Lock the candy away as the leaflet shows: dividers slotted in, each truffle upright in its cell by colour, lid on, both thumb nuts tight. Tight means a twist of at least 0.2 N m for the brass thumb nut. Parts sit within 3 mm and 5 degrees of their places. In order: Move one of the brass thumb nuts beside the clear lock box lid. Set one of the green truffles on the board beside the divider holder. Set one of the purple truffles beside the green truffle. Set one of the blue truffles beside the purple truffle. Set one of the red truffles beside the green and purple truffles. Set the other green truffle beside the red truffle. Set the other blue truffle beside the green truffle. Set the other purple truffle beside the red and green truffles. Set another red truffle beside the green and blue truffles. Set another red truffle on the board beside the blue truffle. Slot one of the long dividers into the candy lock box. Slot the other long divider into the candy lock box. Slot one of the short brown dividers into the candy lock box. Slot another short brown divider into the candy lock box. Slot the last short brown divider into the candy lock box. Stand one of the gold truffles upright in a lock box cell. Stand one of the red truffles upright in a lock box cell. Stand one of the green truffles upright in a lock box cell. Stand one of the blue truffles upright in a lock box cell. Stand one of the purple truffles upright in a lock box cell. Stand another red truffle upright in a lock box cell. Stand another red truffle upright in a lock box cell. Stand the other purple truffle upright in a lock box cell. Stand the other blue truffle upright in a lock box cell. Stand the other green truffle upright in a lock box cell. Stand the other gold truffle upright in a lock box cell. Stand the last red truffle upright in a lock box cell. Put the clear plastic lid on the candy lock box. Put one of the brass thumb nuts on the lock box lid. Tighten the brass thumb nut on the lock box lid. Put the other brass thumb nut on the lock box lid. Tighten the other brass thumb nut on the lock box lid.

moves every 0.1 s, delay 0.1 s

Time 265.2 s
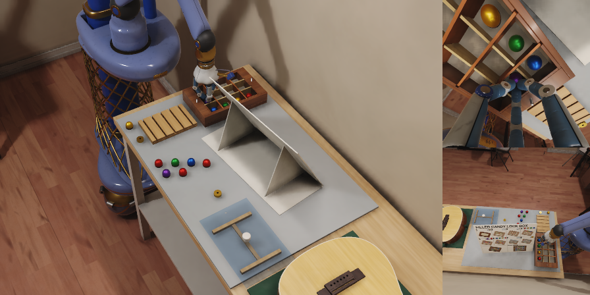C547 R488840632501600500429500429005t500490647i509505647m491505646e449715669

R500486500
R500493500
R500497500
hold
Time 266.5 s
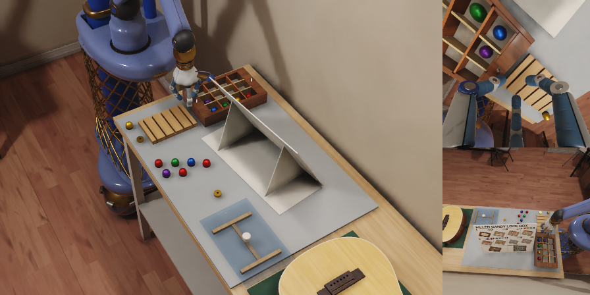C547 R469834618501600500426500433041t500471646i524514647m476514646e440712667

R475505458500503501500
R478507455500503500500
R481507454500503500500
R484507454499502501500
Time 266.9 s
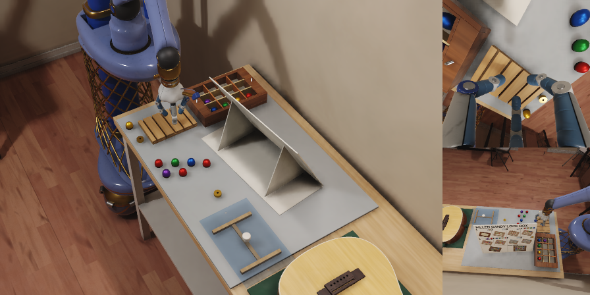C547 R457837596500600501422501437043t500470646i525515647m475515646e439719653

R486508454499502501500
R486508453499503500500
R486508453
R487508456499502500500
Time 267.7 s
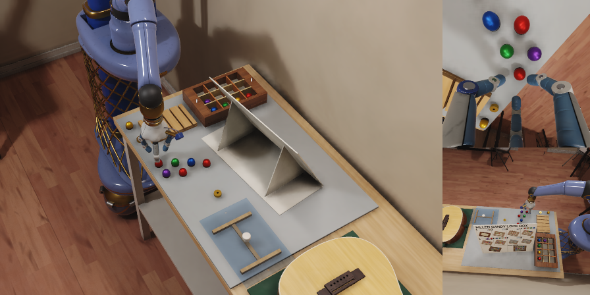C547 R447843562499600501419500442043t500470646i525515647m475515646e437739631

R500500497
hold
hold
hold
R501510500499501500500t500505500i496498500m504498500
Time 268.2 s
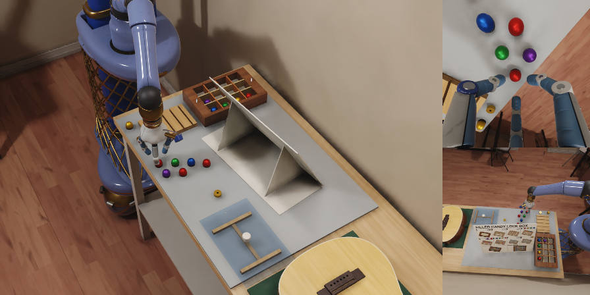C547 R447843561499600500419500442043t500470646i525515647m475515646e437739631

R501519500
R501519500i496498500m504498500
R501515500500500499500t500505500i496497500m504498500
R501508500i496497500m504498500
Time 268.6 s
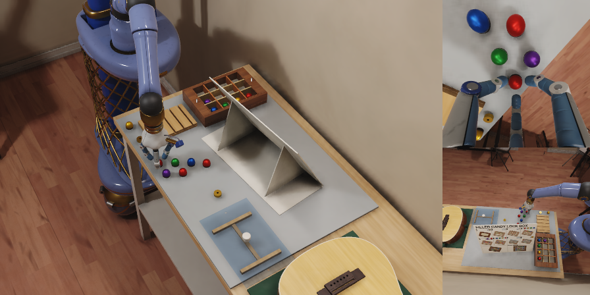C547 R448851561500600500418500442034t500475646i521512647m479513646e438743628

Rt500504500i496497500m504498500
Rt500505500i495498500m504497500
Ri495498500m504497500
Rt500504500i495498500m504497500
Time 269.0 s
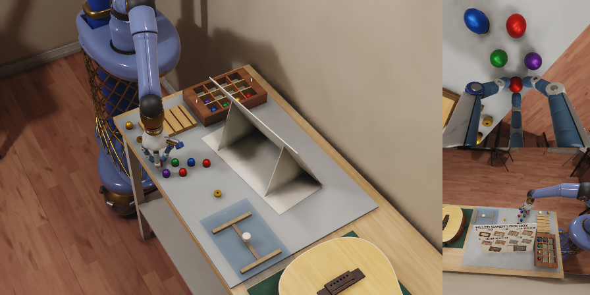C547 R448852561500600500418500442023t500481647i516510647m483510647e438743628

Rt500499500i495497500m499500500
Rt500503499i496497498m504498498
Rt500507497i492495495m509495495
hold
hold
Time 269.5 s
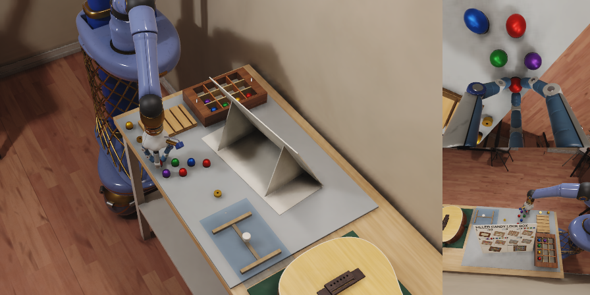C547 R448852561500600500418500442020t500481647i514508647m483509646e438743628

R500487502i494496497m507496497
R501474506t500505498i495497498m505497498
R506473522500499500500t500504498i496498498m504497498e498472520
R511480538500498500500i497498498e500467527
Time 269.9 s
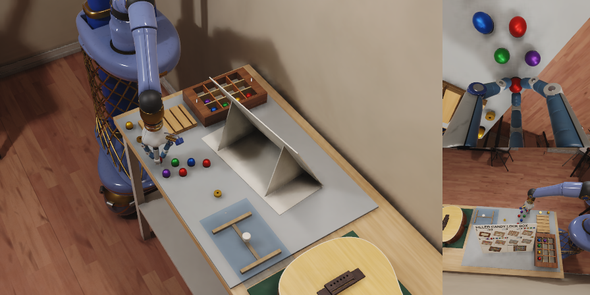C547 R448846562500600499418500442020t500482646i514508646m484509646e437739631

R514484547500497500500t500503499m503497499
R514487549
R514489549501498501500m504497498
R514490549501497501500t500504498
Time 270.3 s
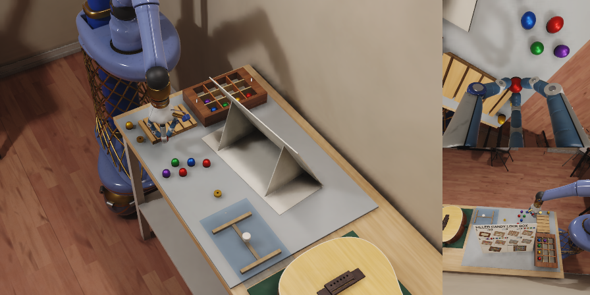C547 R453839581501600498420500440021t500482647i515509646m483509646e438725644

R515489549501498500500i497498499
R515489549501498500500
R517490548501497500500t500503499
R520491547m503497499
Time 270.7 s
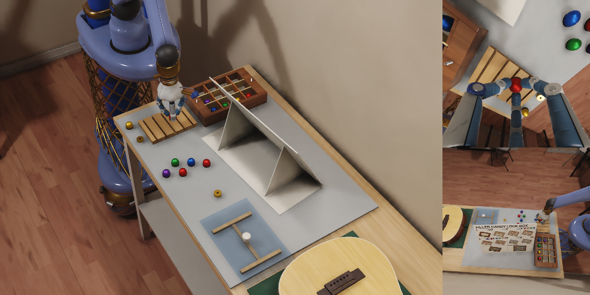C547 R461833606500600498423499436020t500482646i515509646m484509646e437713663

R525492545501498500500
R529493542501497501500i497498499
R535494536501497501500
R540496531501497500500
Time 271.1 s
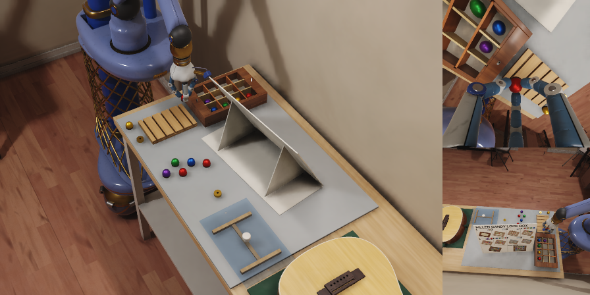C547 R472830625500600498426499433021t500481647i515509646m483509647e438709673

R544499525501497499500
R546503519501498500500
R544510515501498500500
R536516512500498499500
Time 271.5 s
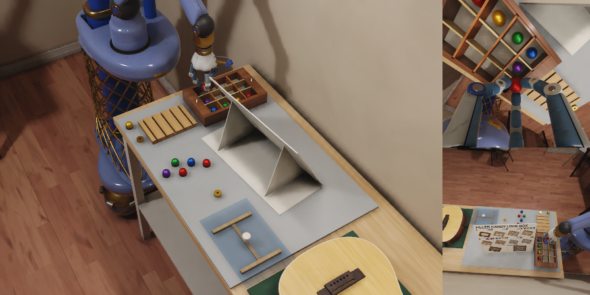C547 R489830634499600499428499431021t500481647i515509647m483509647e445711675

R521518507500498499500
R509516503
R502509501
hold
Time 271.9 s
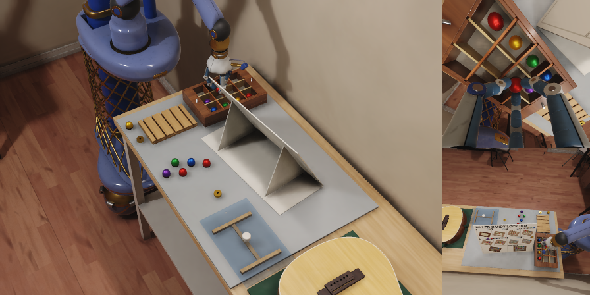C547 R500837638499600499430499429021t500481647i515509647m483509647e454716673

hold
Ri498497498m504498498
hold
hold
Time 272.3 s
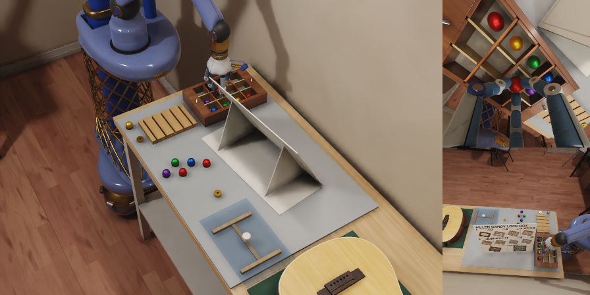C547 R500838638500600499430500429021t500481647i515508646m484509647e454716673

R499506498
R498511496
R499508497t500504498i498499499
hold
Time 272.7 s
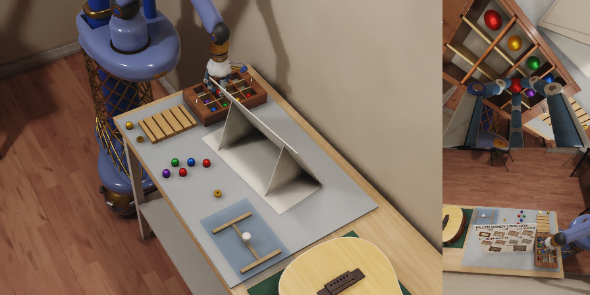C547 R499840637500600500430500429021t500481647i516508646m484509646e455717672

hold
R500500500t500503499m502498499
Rt500501500i499499500m501499500
Rt500499500i501500500m499500500
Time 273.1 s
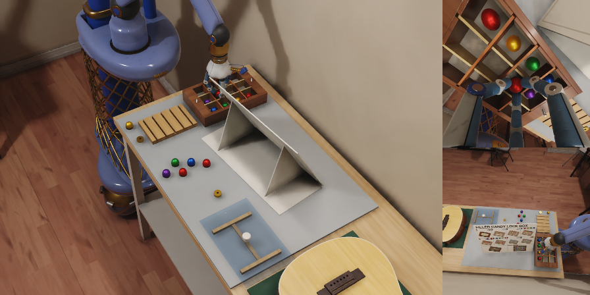C547 R499841637500600499430500429021t500482646i516509646m484510646e455718671

Rt500498500m499501500
Rt500498500i502501500m498501500
Rt500497500i503501500m498501500
Rt500497500i504503500m497502500
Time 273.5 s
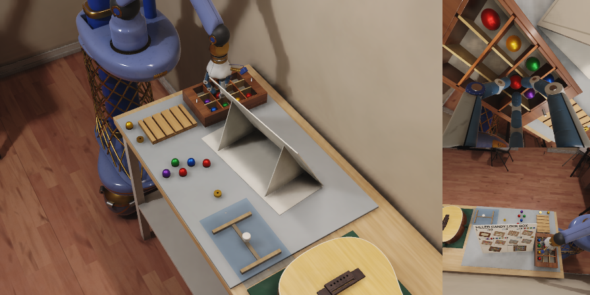C547 R499841637500600499430500429024t500479647i517509646m483511647e455718671

Rt500497500m497501500
hold
hold
hold
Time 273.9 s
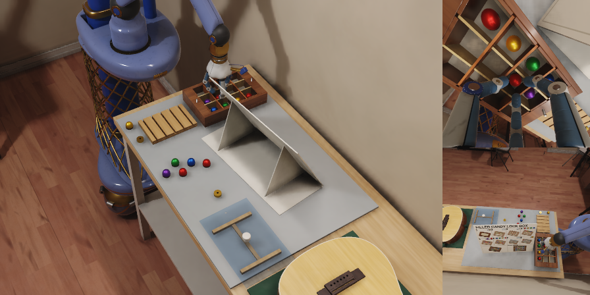C547 R499841637500600499430500429032t500476647i521512646m479512647e455718671

hold
R500499500
R500494500
R499488500
R499488500
R500491500
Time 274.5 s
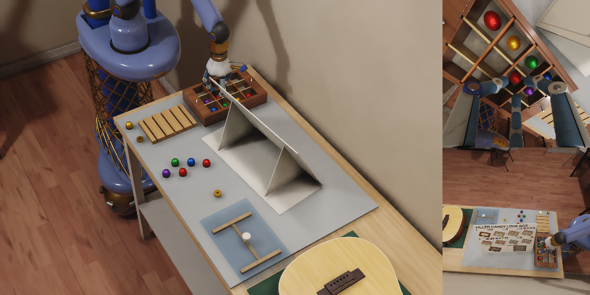C547 R499837637500600499430500429032t500476647i521512646m479512647e453716673

hold
R500498500
hold
R500500500
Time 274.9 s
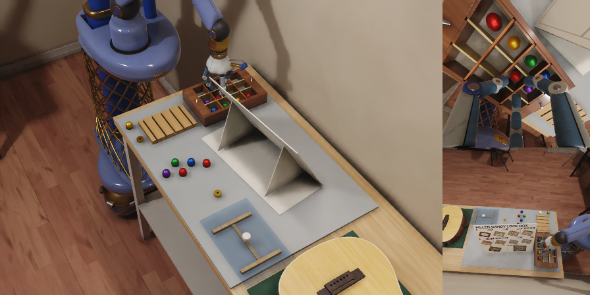C547 R499836637500600499430500429032t500476647i521512646m479512647e453716673

hold
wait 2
R499504501500504500500t500505500i496498500m504498500
R499509501500508500500
R499511501500509500500t500505500m505498500
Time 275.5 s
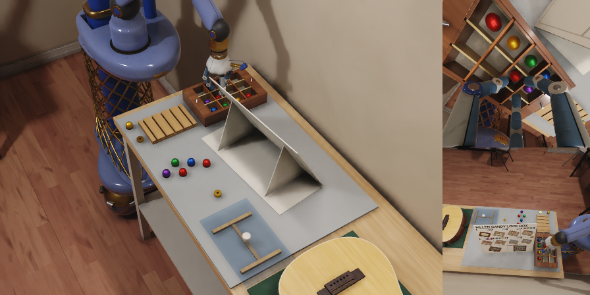C547 R499837637500600499428500431031t500477647i520512646m480512647e453716673

R499511501501509500500t500505500i496498500m505497500
R499509501501507500500t500505500i496498500m505497500
R499506501500505500500t500505500i496498500m505497500
R500503501t500505500i496498500m505497500
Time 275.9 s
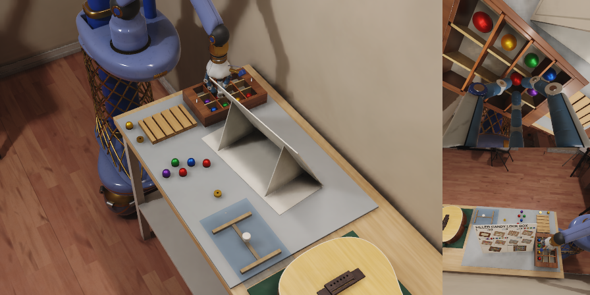C547 R499842638500600500419500441017t500484647i515509646m486508647e456718672

Rt500505500i496498500m504497500
Ri496498500
Rt500501500i499499500m502499499
Rt500504498i495497497m507496497
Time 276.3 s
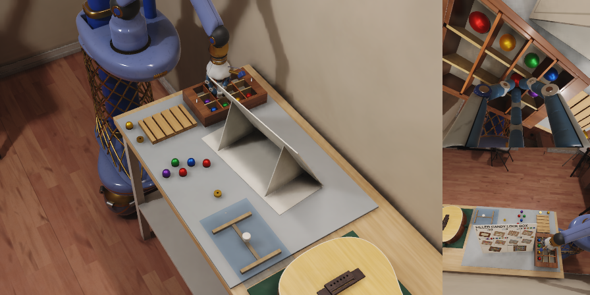C547 R499842638500600500418500442007t500490647i511506647m490505647e457718672

Rt500501500i498499500m501500500
hold
Rt500499501
hold
hold
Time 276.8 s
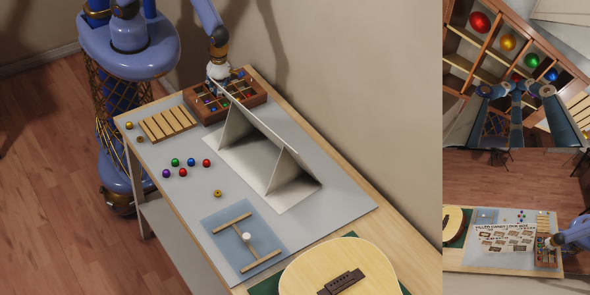C547 R499842638500600500419500442004t500490647i509505647m492505647e457718672

R500502500
R501504500
R501504500
R500502500
hold
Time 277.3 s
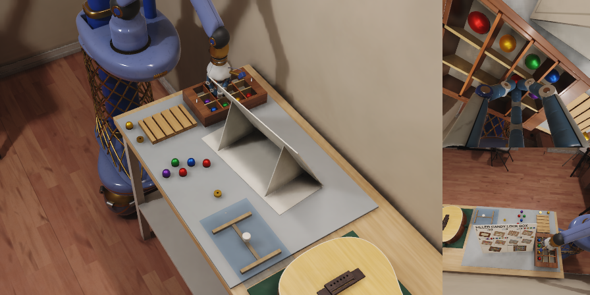C547 R499844638500600500419500442004t500490647i509505647m492505647e457719672

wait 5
R501500501i500499500
hold
R501501501m499500499
R501500501
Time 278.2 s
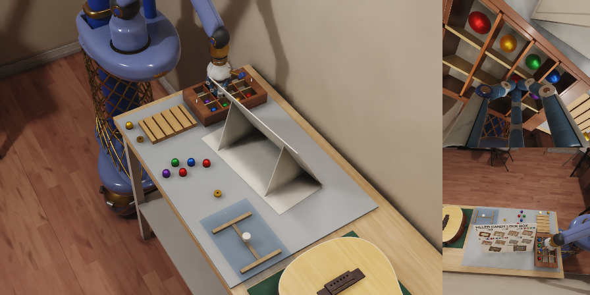C547 R499844638500600500419500442004t500490647i509505647m492505647e458719672

R501499501i499500500
R500490500
R499482500m500500501
R499481500
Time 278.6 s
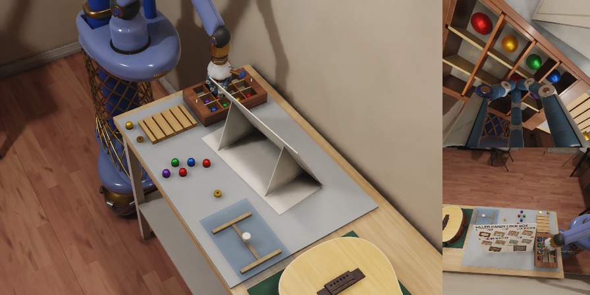C547 R500841639500600500419500442004t500490647i509505647m491505646e456717673

R500486500
R500492499m501500500
hold
R500500500
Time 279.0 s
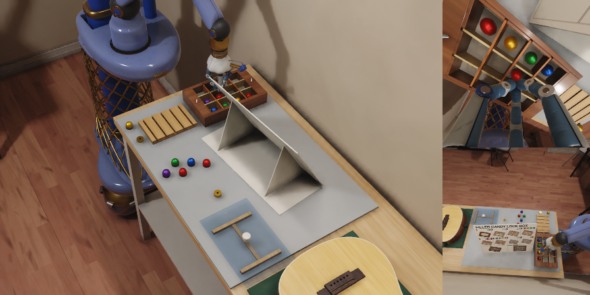C547 R499836638500600500419500442004t500490647i508505647m491505647e454716674

hold
hold
hold
R487495499500503500500t500495500i505503500m496502500
R473491497500507500500t500489500i510506500m491505500
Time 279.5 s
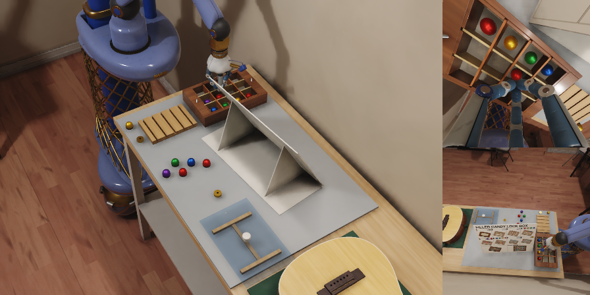C547 R497835638500600500418500443005t500490647i509505647m491505647e452715675

R461493493500510499500t500484500i514508500m486508500
R455498487500511500500t500484500i514508500m485508500
R455500476500512501500i510506500
R460500467500511500500
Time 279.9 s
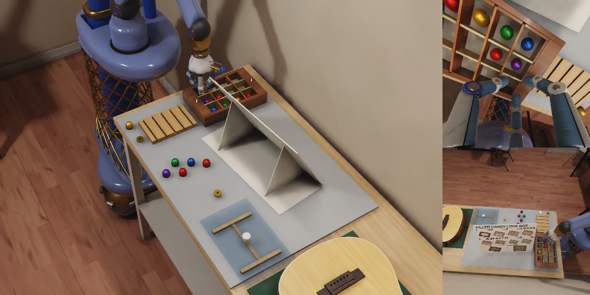C547 R481833634500600500410500456036t500473647i522512646m478513647e445711675

R465500460500511500500
R471501456500511501500
R480503452500512501500
R490504449500513500500
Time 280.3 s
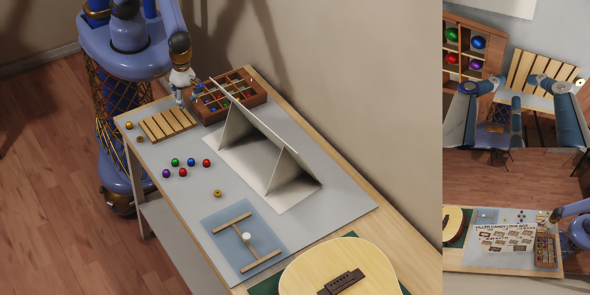C547 R466834612500600501403501475044t500470647i526515646m474515647e442713665

R501505448499513500500
R510507449499513500500e514525469
R518509451499512500500e515529469
R524509453499510500500
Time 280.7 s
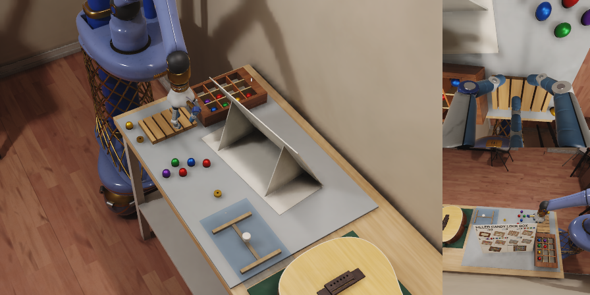C547 R469837592500600501400500492044t500470647i526515646m474515647e446721654

R528509455499510500500
R529509456499511500500
R528509458499510499500
R526509462499509499500
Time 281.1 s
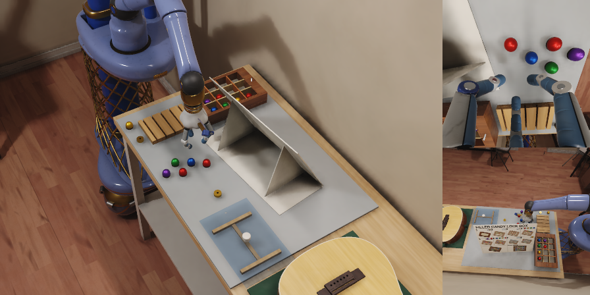C547 R480841573500600501400499508044t500470647i526515646m474515647e454738641

R520507472498507499500
R514504482498505499500
R507501492
hold
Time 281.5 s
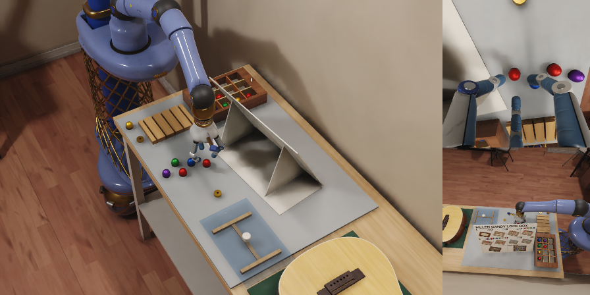C547 R488843562500600500401500517044t500470647i526515646m474515647e458753633

hold
hold
R500500500500500500500
hold
hold
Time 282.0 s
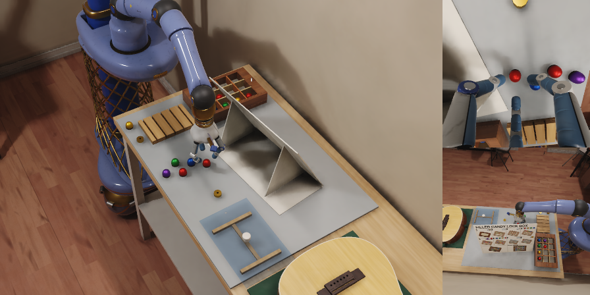C547 R488844562500600500401500517044t500470647i526515646m474515647e458754633

hold
R501510500t500506500i496498500m505498500
R502519500
R502519500i496498500
R502514500t500506500i496498500m504497500
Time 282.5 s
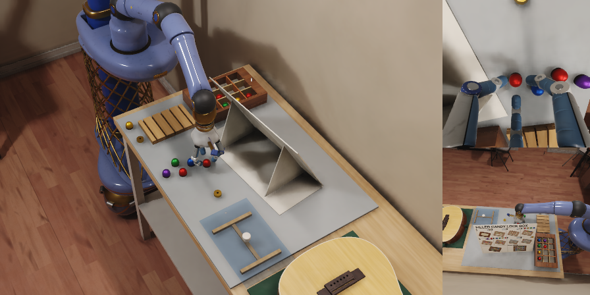C547 R488850562500600500401500517035t500476647i522513646m478513647e459757632

R501508500t500505500i496498500m504497500
Rt500505500i496498500m504497500
Rt500506500i496497500m505498500
Rt500505500i496497500m505498500
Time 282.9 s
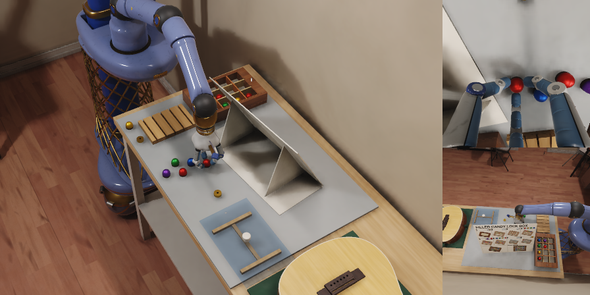C547 R489852562500600500401500517024t500482647i518511647m482510647e459759631

Rt500506500i496497500m505498500
Rt500502499i498499499m503498499
Rt500506497i493496496m507495496
Rt500509495i488493494m512493493
Rt500510495i487493494m512492493
Ri488493494
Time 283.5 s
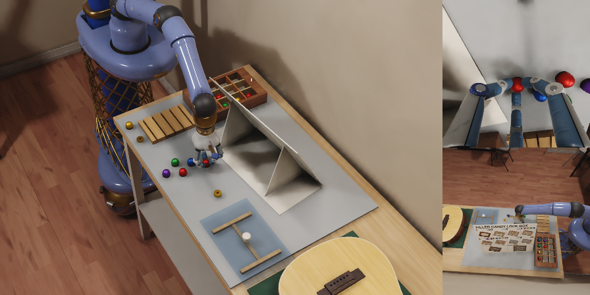C547 R489852562500600500401500517019t500484647i516509646m484509646e459759631

R500498500t500508496i490494495m510494495
R499486502500499501500t500507497i492496496m509495496
R496474506500498501500t500505497i493496496m507496496
R487473519500494500500t500505498i494497497m506496497
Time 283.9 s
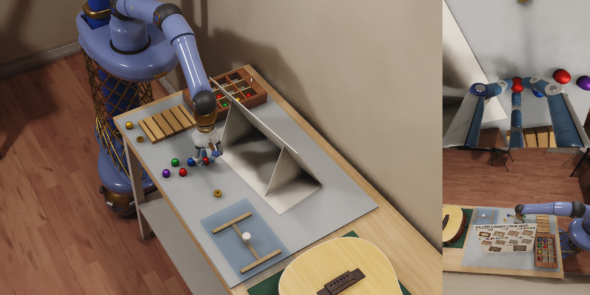C547 R488848562500600500401500516019t500484646i516509646m484509647e459757632

R477477533500491500500t500504498i495497498m505497497
R473480542500490500500i495498498
R472484544501490500500t500504498i496498498
R472486545501490501500m505497498
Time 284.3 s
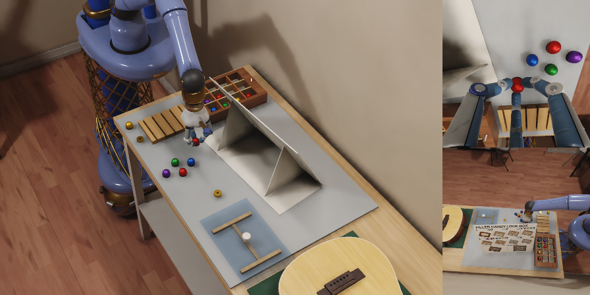C547 R479838577501600499400501503020t500484646i517510646m484509646e455737642

R474486546501490501500m504498498
R478487547501489501500t500503499
R482488548501488501500
R490489551501488501500
